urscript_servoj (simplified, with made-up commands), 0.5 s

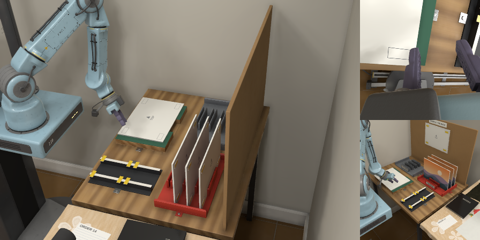R joints -57 50 -11 143 56 -42 -8, 375 189 99, 57 -17 -81, 33 -85 41, 44. Torso joints 581. Base. Camera 1095 -1105 1181, -28 75 -60, 95 32 -4
servoj([-0.9898, 0.8682, -0.1944, 2.4922, 0.9736, -0.7304, -0.1466])
rq_move(99)
set_torso([0.581])
set_base([0.000, 0.000, 0.0000])

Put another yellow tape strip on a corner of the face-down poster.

servoj([-0.4703, 0.7963, -0.1029, 2.4434, 0.5219, -0.4495, -0.1412])
set_base([0.000, 0.000, -0.0001])
